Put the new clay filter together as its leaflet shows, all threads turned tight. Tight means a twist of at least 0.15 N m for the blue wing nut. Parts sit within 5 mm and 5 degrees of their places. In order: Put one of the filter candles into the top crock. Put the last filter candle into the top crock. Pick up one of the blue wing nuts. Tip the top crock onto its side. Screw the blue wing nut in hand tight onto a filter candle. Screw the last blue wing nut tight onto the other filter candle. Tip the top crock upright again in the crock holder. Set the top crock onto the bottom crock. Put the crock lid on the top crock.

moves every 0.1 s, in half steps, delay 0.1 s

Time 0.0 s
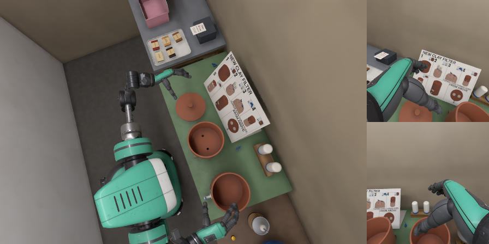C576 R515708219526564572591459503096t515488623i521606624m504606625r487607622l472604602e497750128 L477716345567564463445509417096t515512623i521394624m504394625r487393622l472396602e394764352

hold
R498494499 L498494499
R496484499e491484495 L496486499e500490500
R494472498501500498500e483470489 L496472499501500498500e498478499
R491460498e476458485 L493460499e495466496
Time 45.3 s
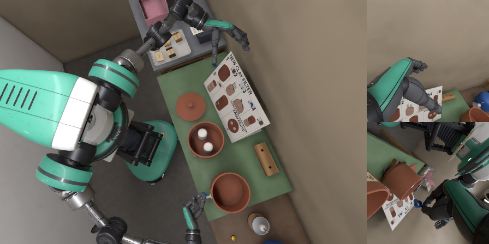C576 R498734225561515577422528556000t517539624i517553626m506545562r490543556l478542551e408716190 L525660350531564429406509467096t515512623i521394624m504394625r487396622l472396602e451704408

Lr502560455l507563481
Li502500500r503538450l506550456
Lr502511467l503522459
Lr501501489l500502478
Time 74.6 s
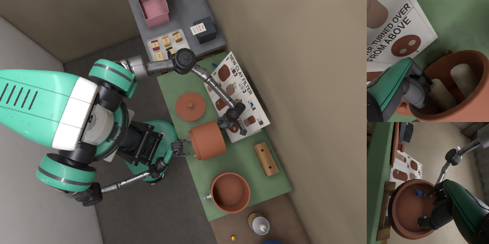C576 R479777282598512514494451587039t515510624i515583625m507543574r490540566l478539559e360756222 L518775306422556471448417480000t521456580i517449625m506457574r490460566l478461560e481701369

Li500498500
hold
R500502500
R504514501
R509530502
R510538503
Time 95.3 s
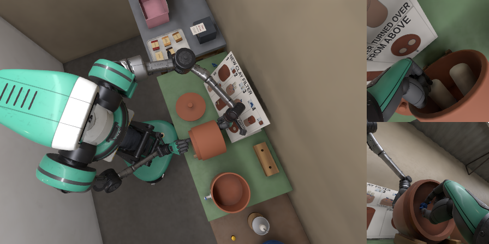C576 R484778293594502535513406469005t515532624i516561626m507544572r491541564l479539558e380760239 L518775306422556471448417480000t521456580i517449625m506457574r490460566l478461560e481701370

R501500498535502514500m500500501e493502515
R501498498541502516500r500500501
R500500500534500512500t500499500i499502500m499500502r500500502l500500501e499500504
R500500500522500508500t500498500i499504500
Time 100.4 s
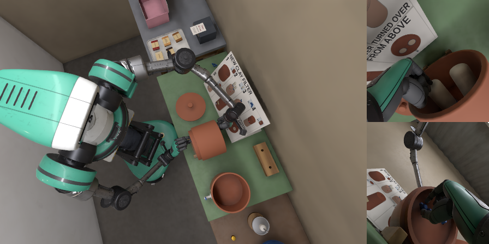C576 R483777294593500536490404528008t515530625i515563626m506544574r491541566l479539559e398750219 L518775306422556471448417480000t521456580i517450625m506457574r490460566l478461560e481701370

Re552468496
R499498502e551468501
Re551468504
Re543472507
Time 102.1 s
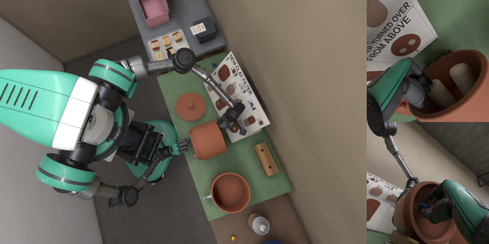C576 R484778293593506536512402487008t515530625i515563626m506544574r491541566l479539559e407746222 L518775306422556471448417480000t521456580i517449625m506457574r490460566l478461560e481701370

R500498497534500518500
R498500499536500517500
R498500499537500515500
R498500499537500515500e495506509 Li500498500
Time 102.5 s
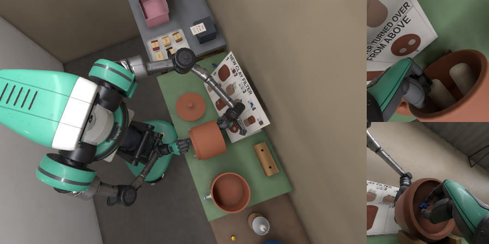C576 R484778293592509538524410464008t515530625i515564626m506544574r491541566l479539559e404748223 L518775306422556471448417480000t521456580i517449625m506457574r490460566l478461560e481701370

R500498500534500512500
R500498500522500508500 L498500499
L497500497
hold
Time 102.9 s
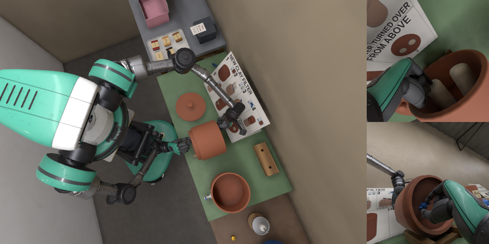C576 R484778293591508540530420447008t515530625i515564626m506544574r491541566l479539559e404749224 L518775306422556471448417480000t521456580i517450625m506457574r490460566l478461560e481701370

hold
R499500502513500506500
R499500502528500510500 Li499497500
R497498503537500512500
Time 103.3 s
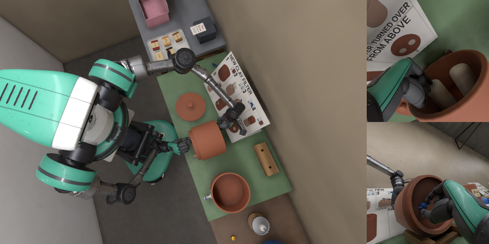C576 R484778293591508540531423445008t515530625i515564626m506544574r491541566l479539559e403749225 L518775306422556471448417480000t521456580i517450625m506457574r490460566l478461560e481701370

R496498502537500512500
R499498502535500514500
R500500500535500514500
R498500499537500515500i500499499e493504502
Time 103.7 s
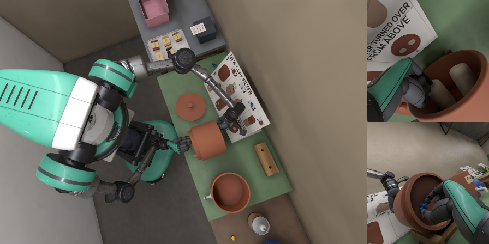C576 R484778293591505542537442428009t514530624i515564626m506544574r491541566l479539559e401751226 L518775306422556471448417480000t521456580i517450625m506457574r490460566l478461560e481701370

R498500499537500515500i499499499
R498500499535500514500i499498499
R498500499535500514500t501500500
R497500500535500514500
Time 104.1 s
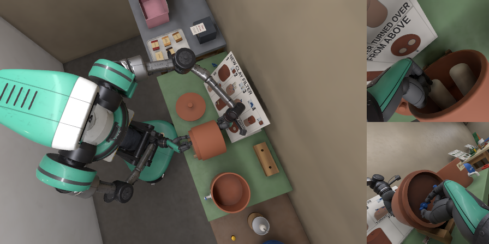C576 R484778293590503543541466416009t514530625i515564625m506544574r491541566l479539559e399752226 L518775306422556471448417480000t521456580i517450625m506457574r490460566l478461560e481701370

R498500499537500515500
R500500500537500515500
R498500499535500514500e493502496
R497500500535500514500
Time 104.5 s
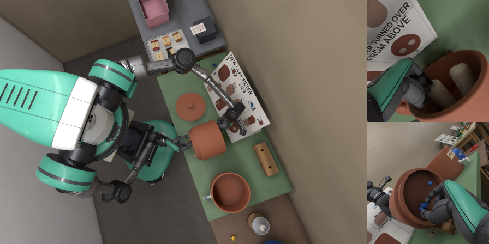C576 R484778293590501543543492410009t515530625i515564625m506544574r491541566l479539559e396753226 L518775306422556471448417480000t521456580i517450625m506457574r490460566l478461560e481701370

R497500500535500514500
R499500502537500515500
R500500500535500514500
R498500499535500514500
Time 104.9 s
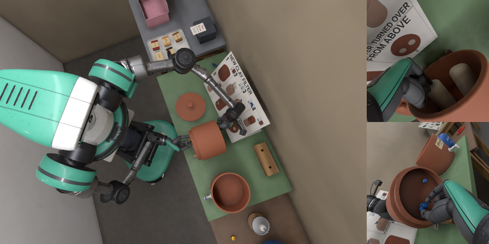C576 R484778293590499543543518411009t515530625i515564625m506544574r491541566l479539559e394753225 L518775306422556471448417480000t521456580i517450625m506457574r490460566l478461560e481701370

R498500499535500514500t502501500e492500491
R499500502537500515500
R499500502537500515500t502502499
R499500502537500515500t503502499
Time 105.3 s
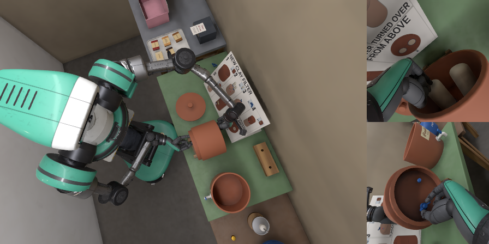C576 R484778293591496542539546420010t514529625i515564625m506544574r491541566l479539559e391754224 L518775306422556471448417480000t521456580i517450625m506457574r490460566l478461560e481701370

R499500502535500514500
R497500500537500515500t504503500i499498500
R497500500535498514500e493498486
R499500502524498509500t505504500
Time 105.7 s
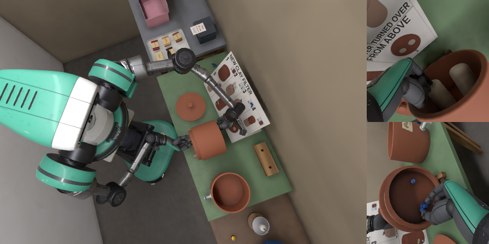C576 R484778293591495541534566433010t512529624i516564625m506544574r491541566l479539559e389754223 L518775306422556471448417480000t521456580i517450625m506457574r490460566l478461560e481701370

Rt507504500
R497500503t508505499
R500500500500500500500
Rt509505499
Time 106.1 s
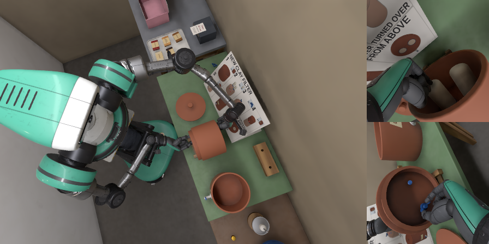C576 R484778293591494540532573440010t512529624i516563626m506544574r491541566l479539559e389754221 L518775306422556471448417480000t521456580i517450625m506457574r490460566l478461560e481701370

Rt509505499
Rt510506499
hold
R500498500504500501500t510507499
R500498500510500503500t511507499i498499499
R500498500516500506500
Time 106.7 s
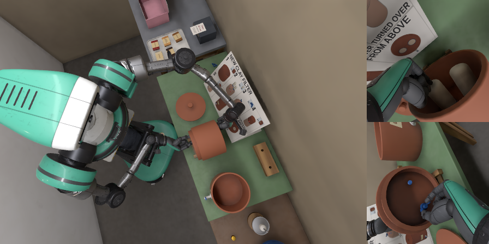C576 R484778293591494540531574440010t513529624i515563626m506544574r491541566l479539559e389754221 L518775306422556471448417480000t521456580i517450625m506457574r490460566l478461560e481701370

R500500500519498508500t512507499
R498500499518498507500
R498500499512500505500t512507498
Rt513507498
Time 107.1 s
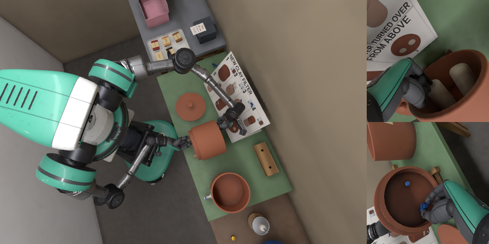C576 R484778293591493540529581448010t513529625i515564625m506544574r491541566l479539559e388754220 L518775306422556471448417480000t521456580i517450625m506457574r490460566l478461560e481701370

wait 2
Rt514508498i499498499
R498500499500500500500t514506498i499500499
R498500499473502488500t514504498i498502499
R498500499441504474500t514503498i498503500e521502522
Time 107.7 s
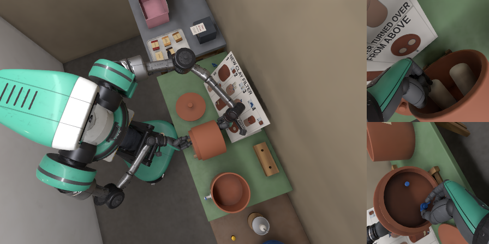C576 R484778293592493539529580447010t514529624i515564625m506544574r491541566l479539559e388754222 L518775306422556471448417480000t521456580i517450625m506457574r490460566l478461560e481701370

R498498499426506467500
R498496496430506468500t508502499i498503501
R494496495453504479500t504501499i499502500
R487498494t502499500i500501500 L500498500
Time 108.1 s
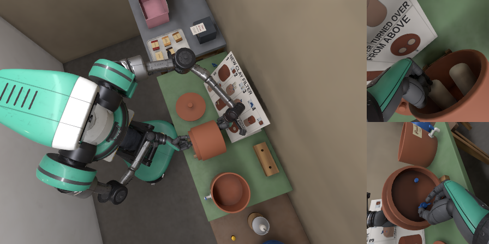C576 R483778293592493540538544419010t524530623i515567625m506544574r491541566l479539559e392754225 L517775306422556471448417480000t521456580i517450625m506457574r490460566l478461560e481701370

R471500489 L509494502
R456500481t499499501e479498472 L521488507i499496501
R461504468494498498500t492498501 L532474506i500498500
R481508453487494494500t490498501 L540460502i500501500
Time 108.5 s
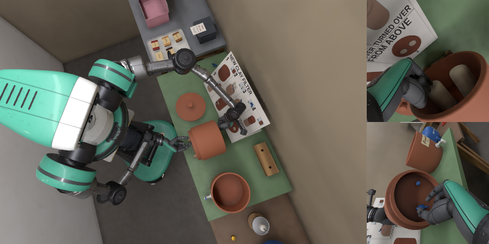C576 R478778291592494540539535415012t525529623i515567625m506544574r491541566l479539559e389754223 L519774306422556471448417480000t521456580i517451625m506457574r490460566l478461560e481701369

R494514432476488491500 L542442490
R494516417471484489500t496499500 L539432481
R493512408468482489500e488454417 L533418476
R494506410468482489500e490450421 L528408479
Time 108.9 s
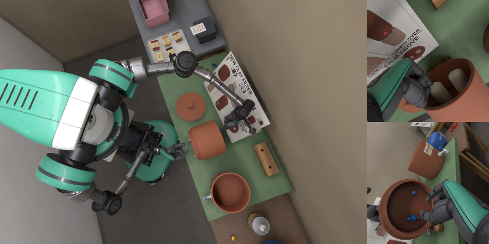C576 R475780277588496548548518414014t515527624i515567625m506544574r491541566l479539559e385748207 L528762304422556471448417480000t521456580i517452625m506457574r490460566l478461560e484697361

R498500415466482490500e490448427 L520398485
R498498421466482490500e487448434 L512396495501500498500
R503490424467482493500 L492402516504496495500
R503486427467482493500 L467414540505492491500
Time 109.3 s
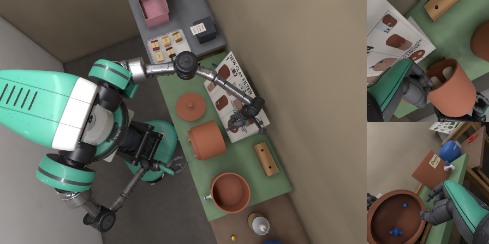C576 R474781262582502558558498418014t515527624i515567625m506544574r491541566l479539559e383740196 L531745302423556471447417480000t521456580i517452625m506457574r490460566l478461560e485691359

R506482430467480496500 L443428562507488488500e464460616
R506482433467480496500 L434434573509488486500e452464618
R511476434466482498500 L429438576510486485500
R514476433464482499500 L429442576509486486500
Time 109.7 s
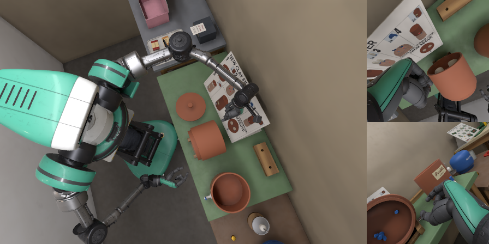C576 R475778248573514567568478430014t515527624i515567625m506544574r491541566l479539559e380728186 L523730312430564468442424472000t521456580i517452625m506457574r490460566l478461560e479682378

R521468434464482499500 L439448564507488488500
R523468438464482499500 L454460550506492492500
R526466441465484502500 L474478528505496497500
R526464444465486505500 L490492512
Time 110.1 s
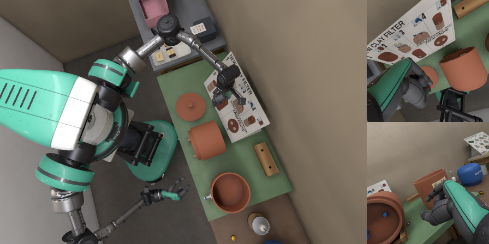C576 R478773234564532570576461448014t515526624i515567625m506544574r491541566l479539559e376714178 L511719326440573466438432462000t521456580i517452625m506457574r490460566l478461560e467680396

R520472460475492502500
R510486482
hold
R500500500500500500500
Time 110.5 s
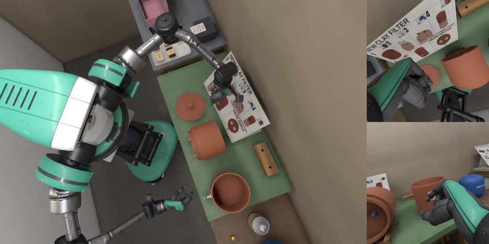C576 R481769227560543567579456458014t515527624i515567625m506544574r491541566l479539559e374710176 L510719327440573467438432462000t521456580i517452625m506457574r490460566l478461560e467680396

hold
R501498506499496502500
R503494521495490503500
R509492536491482505500
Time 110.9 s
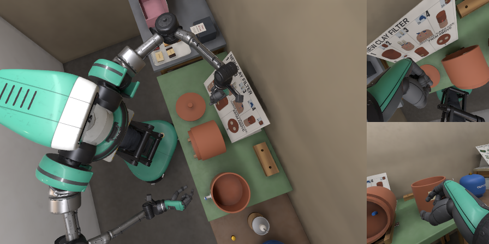C576 R481769228558544568580456460014t515527624i515567625m506544574r491541566l479539559e374710176 L510719327440573467438432462000t521456580i517452625m506457574r490460566l478461560e467680396

R512490549484476507500
R512490551480472509500e531482497
R510488550477472509500e532476496
R508490543474474510500
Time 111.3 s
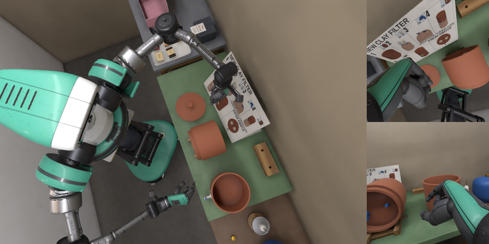C576 R483768237544555571588457479014t515527624i515567625m506544574r491541566l479539559e378708176 L510719327440573467438432462000t521456580i517452625m506457574r490460566l478461560e467681396

R508492535470476511500
R508494528468478510500
R509494520468482510500
R509494515467484509500
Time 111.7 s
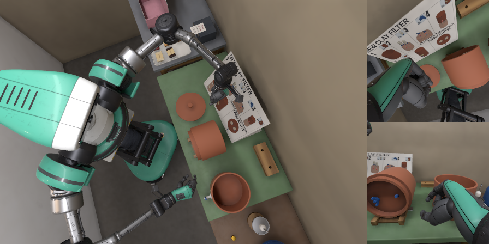C576 R485767244529571564592461501014t515527624i515567625m506544574r491541566l479539559e384704176 L510719327440573467438432462000t521456580i517452625m506457574r490460566l478461560e467681396

R509492508464486509500
R513490500462490508500
R515486491462494505500
R518484484463498503500
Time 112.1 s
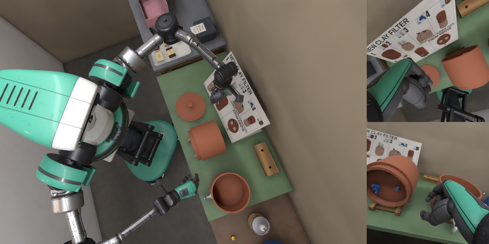C576 R487766244519588544594471519014t515527624i515567625m506544574r491541566l479539559e388701176 L510719327440573467438432462000t521456580i517452625m506457574r490460566l478461560e467681396

R523478475463502501500
R528472469463508498500
R531466463463512495500
R532460461464514493500
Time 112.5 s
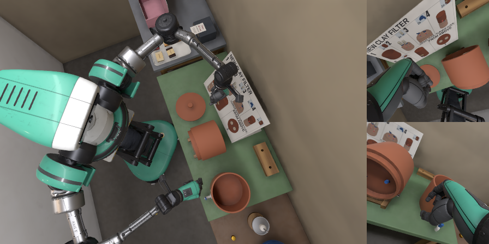C576 R492761237520596520594475522014t515527624i515567625m506544574r491541566l479539559e391700176 L510719327440573467438432462000t521456580i517452625m506457574r490460566l478461560e467681396

R533454460466516490500
R534446458469520487500
R533442457470522486500
R533438457473522483500
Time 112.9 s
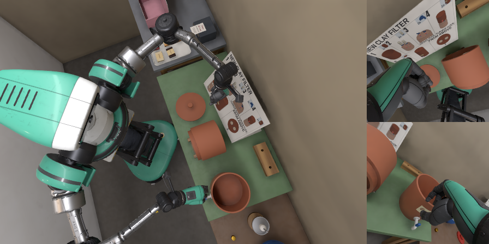C576 R498753229527596498595473517014t515527624i515567625m506544574r491541566l479539559e393699177 L510719327440573467438432462000t521456580i517452625m506457574r490460566l478461560e467681396

R532432459474522481500
R527428460478524479500
R525424464479524478500e513486503
R521428468482522478500e512484502
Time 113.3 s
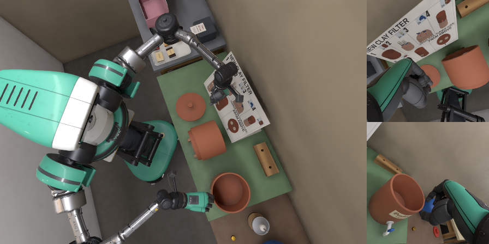C576 R505739219537590478593463507014t515527624i515567625m506544574r491541566l479539559e395697177 L510719327440573467438432462000t521456580i517452625m506457574r490460566l478461560e467681396

R516438477485516480500
R510458485491512485500
R504478493
hold
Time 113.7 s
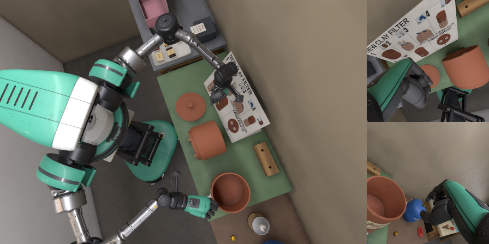C576 R508727215545583466588453501014t515527624i515567625m506544574r491541566l479539559e397695178 L510719327440573467438432462000t521456580i517452625m506457574r490460566l478461560e467681396

R500500500
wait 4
R499502502
hold
hold
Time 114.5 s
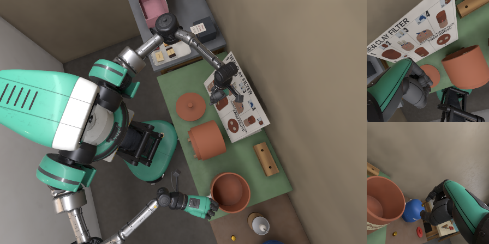C576 R508728215545582466588453501014t515527624i515567625m506544574r491541566l479539559e397695178 L510719327440573467438432462000t521456580i517452625m506457574r490460566l478461560e467681396

hold
B500500501
B500501506
B500502514
B500504524
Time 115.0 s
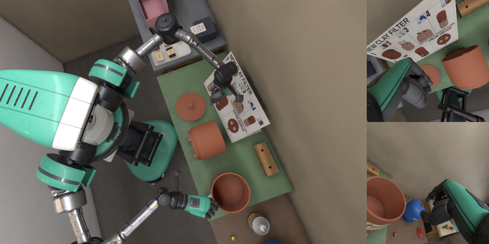C576 R508728215545583466588453501014t515527624i515567625m506544574r491541566l479539559e398695178 L510719327440573467438432461000t521456580i517452625m506457574r490460566l478461560e467681397

B500505533
B501506541
B501507549
B500509557
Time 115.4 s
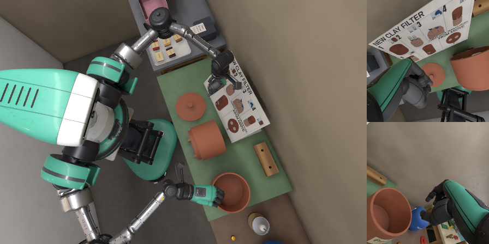C576 R516728228548582470588453509014t515527624i515567625m506544574r491541566l479539559e409695181 L508719340443573462442432456000t521456580i517452625m506457574r490460566l478461560e459681405

B500510564
R499498502 B500510570
B500511576
B500512581
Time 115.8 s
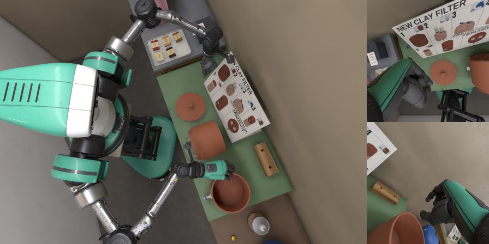C576 R528728255552582478585453524014t515527624i515567625m506544574r491541566l479539559e430695191 L501719364451573453450432447000t521456580i517452625m506457574r490460566l478461560e442681420

B501513585
B500513587
B500514589
B500514590
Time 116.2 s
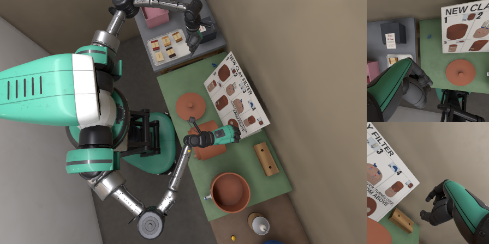C576 R536728294556583491577453542014t515527624i515567625m506544574r491541566l479539559e456695210 L485719394463573443463432437000t521456580i517452625m506457574r490460566l478461560e414681435

B500514591
B500513590
B500513588
B500512584
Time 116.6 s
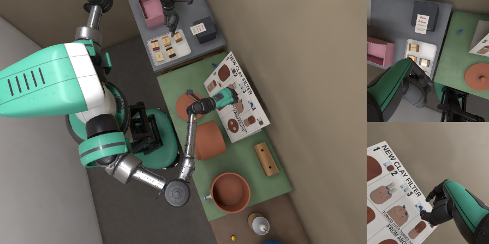C576 R535728338556583505564453560014t515527624i515567625m506544574r491541566l479539559e478695236 L460719422478573435480431430000t521456580i517452625m506457574r490460566l478461560e381681444

B500512581
B500511576
B500511571
B500510564
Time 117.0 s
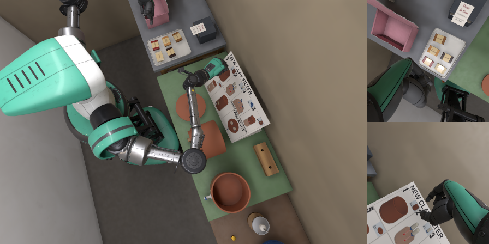C576 R522728379553583519547453574014t515527624i515567625m506544574r491541566l479539559e494695269 L429719442495573432498431427000t521456580i517452625m506457574r490460566l478461560e344681443

B501509558
B501507550
B501506542
B500505533
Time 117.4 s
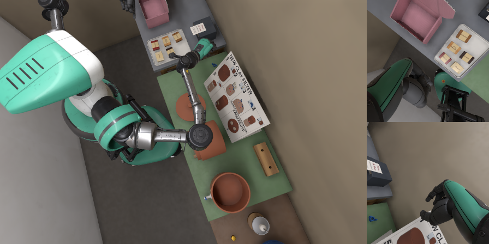C576 R511728401550582526536453580014t515527624i515567625m506544574r491541566l479539559e498695285 L410719450505573432509431428000t521456580i517452625m506457574r490460566l478461560e329681440

B500504524
B500502515
hold
hold
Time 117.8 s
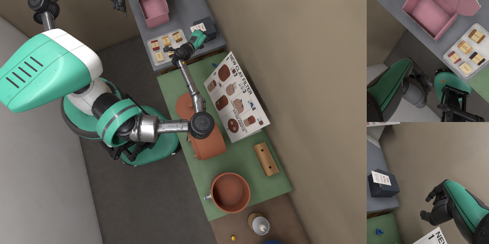C576 R503727412548582530530453583014t515527624i515567625m506544574r491541566l479539559e499695295 L399719453510573432514432428000t521456580i517452625m506457574r490460566l478461560e319681437

hold
hold
hold
R500502500
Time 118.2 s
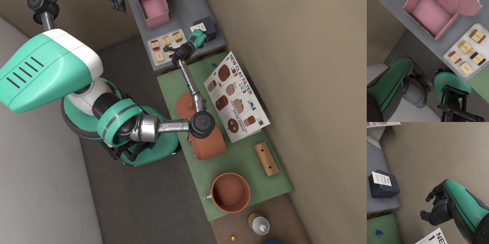C576 R504728412548582530530453583014t515527624i515567625m506544574r491541566l479539559e499695295 L400719453510573432514432428000t521456580i517452625m506457574r490460566l478461560e319681437

R510522503495502503500
R523546506488504505500
R536572509481504510500
R542588512477506512500
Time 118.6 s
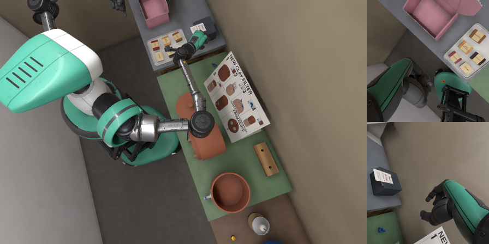C576 R506732412547584526532456584014t515527624i515567625m506544574r491541566l479539559e499696297 L400719453510573432514432428000t521456580i517452625m506457574r490460566l478461560e319681437

R547596513476506514500e495514537
R545598514477506512500e493512543
R548596514477506512500
R547596513477506512500
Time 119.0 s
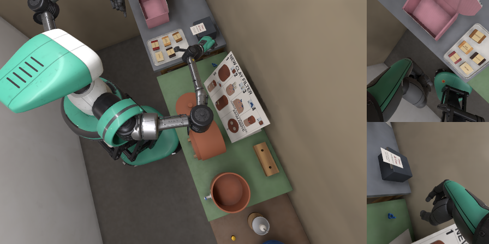C576 R516753414539592508539476589014t515527624i515567625m506544574r491541566l479539559e498700306 L400719453510573432514432428000t521456580i517452625m506457574r490460566l478461560e319681437

R542600512477506512500
R536602509478506511500
R525604508482504509500
R513602506486502507500e473534548
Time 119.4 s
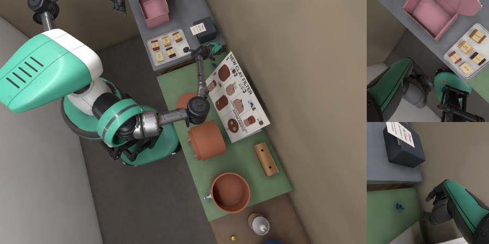C576 R524773416531595492544493589014t515527624i515567625m506544574r491541566l479539559e493706317 L400719453510573432514432428000t521456580i517452625m506457574r490460566l478461560e319681437

R503588503493502505500e477530538
R502564501496502502500
R500534500
hold
